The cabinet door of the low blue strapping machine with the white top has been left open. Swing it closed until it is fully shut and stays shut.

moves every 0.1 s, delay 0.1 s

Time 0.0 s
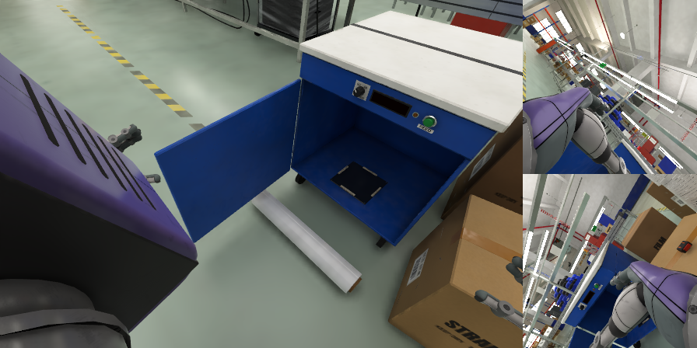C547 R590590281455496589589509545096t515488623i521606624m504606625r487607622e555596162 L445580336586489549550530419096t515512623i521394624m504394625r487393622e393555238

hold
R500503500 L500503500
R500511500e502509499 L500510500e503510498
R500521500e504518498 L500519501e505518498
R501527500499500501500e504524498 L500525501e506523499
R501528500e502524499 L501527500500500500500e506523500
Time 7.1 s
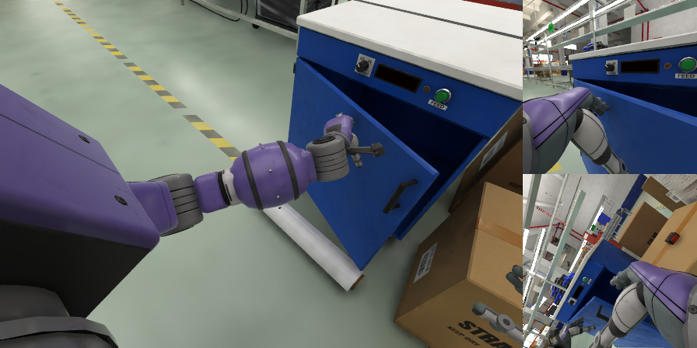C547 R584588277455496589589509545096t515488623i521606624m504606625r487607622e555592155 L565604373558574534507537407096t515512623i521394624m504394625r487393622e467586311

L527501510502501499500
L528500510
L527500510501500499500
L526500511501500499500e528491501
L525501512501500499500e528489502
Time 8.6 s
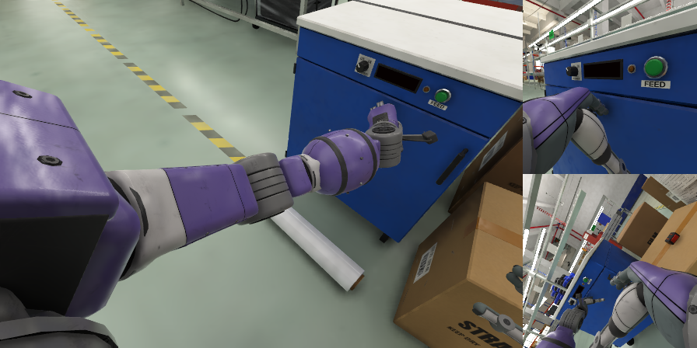C547 R584587277455496589589509545096t515488623i521606624m504606625r487607622e555592155 L592604387560570540511542410096t515512623i515400625m504394625r487393622e500574310

L502502501i507491498
L493501494i508490497
L482499485i508490497
L469495474499502500500i506495498
L463491468i500502501e448524500
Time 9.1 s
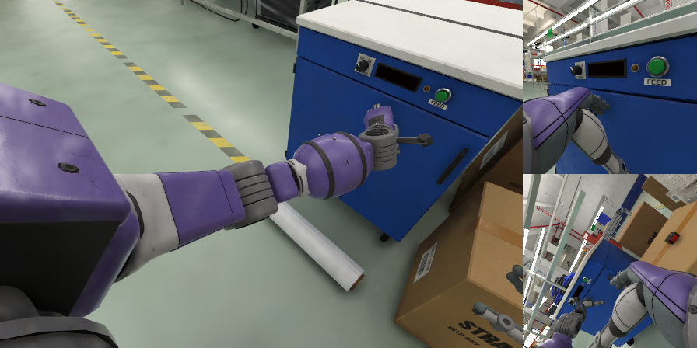C547 R584587277455496589589509545096t515488623i521606624m504606625r487607622e555592155 L585603380560570538509541409096t515512623i524389622m504393625r487393622e489581310

L467490471i497504502
L473491477
L484494487
hold
Li500501500
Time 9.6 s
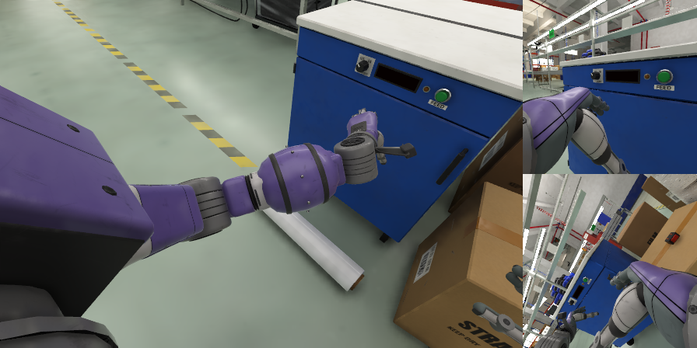C547 R584587277455496589589509545096t515488623i521606624m504606625r487607622e555592155 L574599371561570537509541409096t515513623i521394624m504393625r487393622e475587309

hold
hold
hold
hold
hold
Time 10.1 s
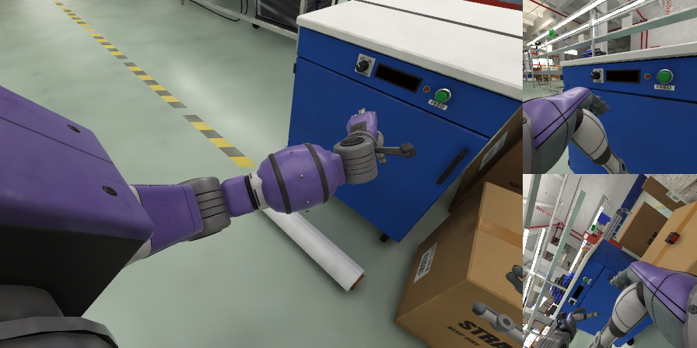C547 R584587277455496589589509545096t515488623i521606624m504606625r487607622e555592155 L574599371561570537509541409096t515512623i521395624m504393625r487393622e475587310

hold
hold
hold
hold
hold
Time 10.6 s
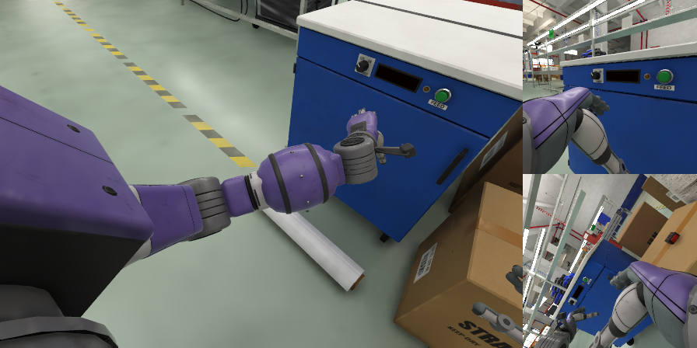C547 R584587277455496589589509545096t515488623i521606624m504606625r487607622e555592155 L574599371561570537509541409096t515512623i521395624m504393625r487393622e475587310

done
